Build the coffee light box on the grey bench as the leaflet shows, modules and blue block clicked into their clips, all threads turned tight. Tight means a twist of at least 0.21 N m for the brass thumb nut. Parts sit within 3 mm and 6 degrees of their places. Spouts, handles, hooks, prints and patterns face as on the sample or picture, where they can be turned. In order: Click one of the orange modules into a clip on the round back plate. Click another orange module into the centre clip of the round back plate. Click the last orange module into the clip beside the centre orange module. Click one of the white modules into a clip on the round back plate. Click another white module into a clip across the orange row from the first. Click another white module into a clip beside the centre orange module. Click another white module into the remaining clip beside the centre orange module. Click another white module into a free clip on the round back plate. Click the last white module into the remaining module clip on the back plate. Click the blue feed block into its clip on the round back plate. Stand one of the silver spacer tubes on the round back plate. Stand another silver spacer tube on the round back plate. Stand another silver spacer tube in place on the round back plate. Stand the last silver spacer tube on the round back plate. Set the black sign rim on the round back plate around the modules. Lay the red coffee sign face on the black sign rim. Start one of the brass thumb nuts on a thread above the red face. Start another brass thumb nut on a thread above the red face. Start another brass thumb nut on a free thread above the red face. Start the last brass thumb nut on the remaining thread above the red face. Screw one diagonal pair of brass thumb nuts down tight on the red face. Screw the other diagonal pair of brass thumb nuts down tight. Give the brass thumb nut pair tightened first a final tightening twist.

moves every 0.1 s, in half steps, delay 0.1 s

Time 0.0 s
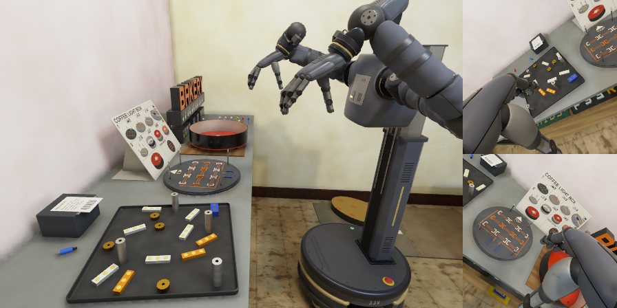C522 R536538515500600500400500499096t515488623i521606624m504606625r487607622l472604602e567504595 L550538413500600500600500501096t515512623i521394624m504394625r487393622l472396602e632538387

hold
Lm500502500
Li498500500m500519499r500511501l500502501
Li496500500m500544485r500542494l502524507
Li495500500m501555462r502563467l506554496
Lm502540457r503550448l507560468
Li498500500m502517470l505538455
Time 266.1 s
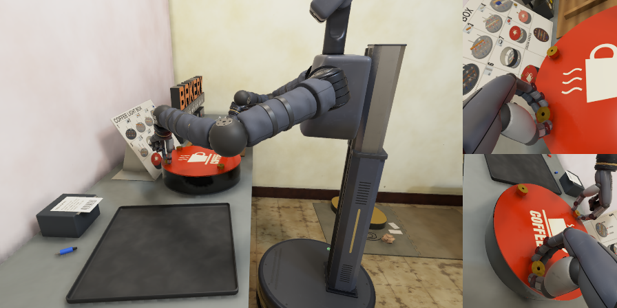C522 R498602517499600499428499430019t516530624i524562625m507566625r490543556l478542551e554571603 L440602483500600501534501406020t516472624i524437625m506437625r490457556l478458550e499553400

R496500502501596498500t499510497m499493497 L499500502500596500500
R496500505500600500500e462534429 L500500503500602500500
R496500505502600501500t499513497m500492498 L502500501500602500500
R498500506503582500500t500507498i499497499m500496499 L503500502499582502500t499492498i499504499m500504499e471466607
R501500506503546500500t500501500i500500501m500501500 L503500502497546500500t500499500i500501500m500501500
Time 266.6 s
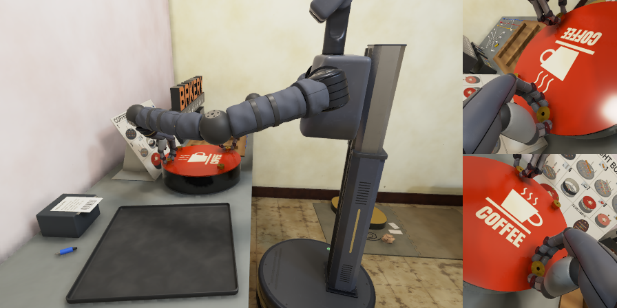C522 R498603517499600499401499513019t516529624i524562624m506565625r490543556l478542551e547582586 L440602483501600502447503415020t516472624i524437625m506437625r490457556l478458550e491552424

R501500506503498500500t500499500i500502500m500502500 L502500501497498500500t500501500i500498500m500499500
R500500503501446498500t499498500i500503500m500503500 L500500500497446500500t500502500i500497500m500497500
R502500501500410500500m500503500e530462588 L498500499497412500500t500502500i500496500m500496500e525522385
R503500500500396500500i500502500m500502500 L498500499500400500500
R502500501500398500500t499500499 L501500498502400501500i500498500m500498500r500501501l500500501
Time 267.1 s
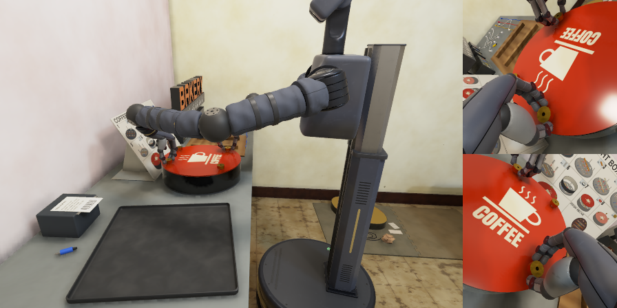C522 R498603517499600500400499496026t517526625i524565625m507568625r490543556l478542551e549580591 L440602483501600501463501407026t516475624i524434625m507434625r490457556l478458550e492552418

R502498501497408500500 L501498498502408501500t499500500r500502504l500502503
R502498501497414500500 L500500500503416500500m500499500r500501503l500501503e523484442
R502498501497418500500r500499501l500500501e498450532 L500502500503420500500r500501507l501502505
R500498500497420500500i500501500r500498503 L502500501500422500500m500499500r500501505l501501503e516508477
R500498500497420500500r500498503l500499501 L502500501500422500500r500500504e517542495
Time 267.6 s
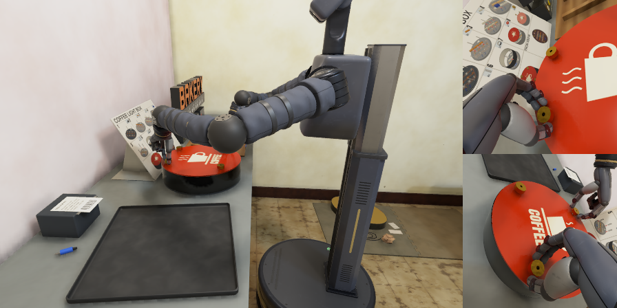C522 R498603517499600500437500422027t516526624i524566625m507568625r490543556l478542551e553567605 L440603483500600502546502411029t515475624i524432625m507432625r490459560l478460554e499550398

R500498500498416499500r500500502l500500501 L500500500500416500500r500500502l500500502e516566515
R500500500498410499500t499499501i500501501r500500502l501498503 L500500497500408500500r500500502e508566535
R500500500498402499500l501497504 L498500496500400500500
R502498501499398502500t499501500i500499500m500498500r500499507l501498506 L498500499498396499500t500497500i500502500m500502500l501500502
R502498501499396502500t500505500i500495500m500495500 L500500500498394499500t500495500i500505500m500505500
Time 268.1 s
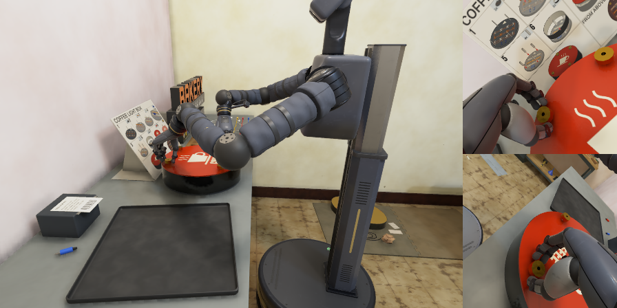C522 R498603517501600499516499401029t515525624i524568625m507568625r490541560l479539555e543562599 L440602482498600501596502474029t515475624i524432625m507431625r490459565l478461558e502564404

R499500502500400500500t500505500i500495500 L501500498498398499500t500499500
R499500502500432500500t500501500m500496500 L501500498497430500500t500498500i500502500m500502500
R498500499500474500500t500505498i499499499m500499499r500500499 L500500500497472500500t501494498i499501499
Rt499511497i499497499m500496498r500500497l500501498 Lt501487497i499503499m500503499r500500497l500500498
Rt500517495i499495498m499493497l501500497 Lt502481495i499506498m499506497
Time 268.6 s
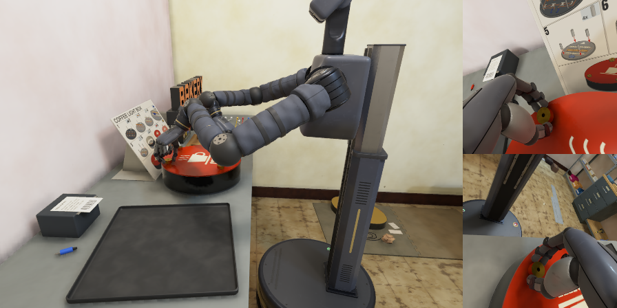C522 R498602518501600498576498435022t516527624i524563625m507564625r490540566l479539559e532559586 L440602482498600500590502543023t514474625i524436625m507436625r490459566l479461559e498569421

R501500498500502500500r500500497l501501497 L500500500498502499500t502483495r500500497l501500497
R501500498502534501500t499516495i499494498m500492497r500500497l501501497 L498500499498536499500t502483495i499508498m500505498r500500497
R501500498502576501500r500500497e542510556 L498500499500578500500t502483495l501500498e512482428
R501500498500598500500m500492497r500500497l500500498 L498500499500598500500r500500497l500500498
R498500499498602499500r500500497l500500498 L497500500501602498500l500500498
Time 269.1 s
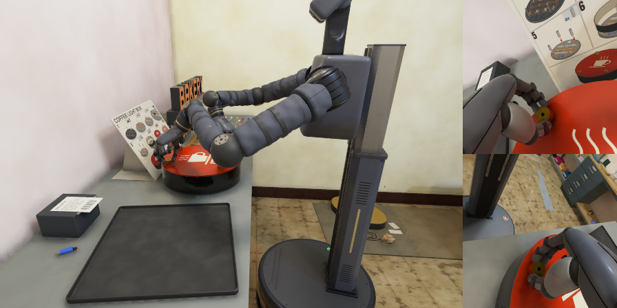C522 R499603518500600499555499416019t515529624i523561624m507564625r490540561l479540555e536561592 L440602482498600500599502516019t514472624i524437625m506438624r490459561l479461556e499567413

R497500500500602500500 L499500502501602498500r500499497l500500498
R497500500500598500500r500501498l500501498 L499500502502602501500e509466453
R497500500499592502500e543512529 L499500502502596501500i499509497r500499498l500499498
R496500502499586502500 L499500502503586500500
R495500503500584500500t501515496r499501498l500501499 L499500502501582498500r499499498
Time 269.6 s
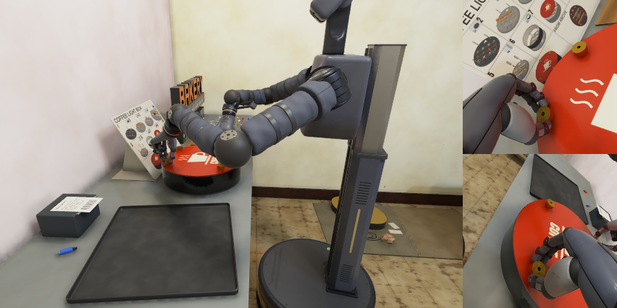C522 R499603517500600499465499406019t515530624i523562624m507565625r490541558l479541552e550563605 L440602482499600501571501429019t514471624i524436625m506438624r490459558l479460553e502560399

R495500503500586500500 L500500503500584500500
R495500503500586500500 L500500503500586500500r499499499l500499499
R496500505501592498500 L500500503500592500500
R495500506503600500500 L500500503500600500500
R495500506503604500500 L502500501500604500500
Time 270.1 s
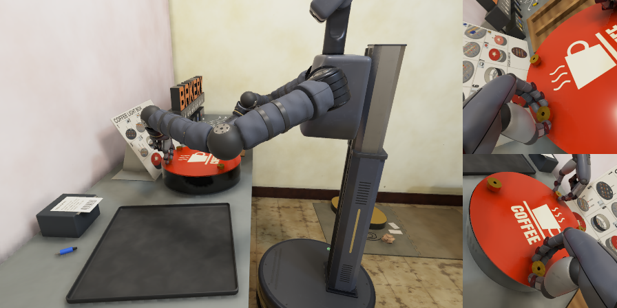C522 R498603517499600499408499462019t516530624i523562625m507565625r490542556l478542551e551572600 L440603483501600501497501400019t514471624i524436625m506438624r490458556l478459551e497558409

R497500508503602500500t499513496m499492497r500501500 L503502502500600500500t502486496i498508498m500504499r500499500e463456617
R499500507503572500500t500506499i500498500m500497499 L503500502500570500500t501494499i499503500m500502500
R501500506503530500500t499500500i500501500m500501500r500499500 L502500501500530500500t501500500i500499500m500499500r500501500
R501500506503478500500t500499500i500502500m500503500r500499500 L502500501499478502500t500501500i501498500m500498500r500501500
R502502504501430498500t499498499i500504500m500504500 L500502500496430502500t500502500i501496500m500496500
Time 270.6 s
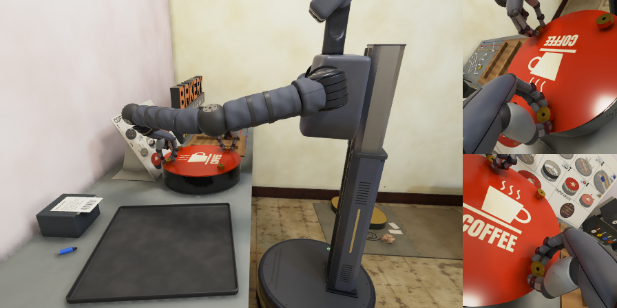C522 R498602517498600500405498531021t517528625i524563625m506564625r490542556l478542551e544582583 L440602483502600502432503426021t515473624i524436625m506438625r490457556l478458551e489551433

R502502501501404498500 L500502497497404500500i500497500e535530379
R502500501501396498500 L500500497500396500500
R503500500500400500500e526446570 L501500498502400501500t500500499
R503500500499408502500r500500501l500500501 L501500498502408501500m500499500r500500502l500501501
R502500501498414499500i500501500r500499502l500499501 L500500497502414501500r500500503l500501504
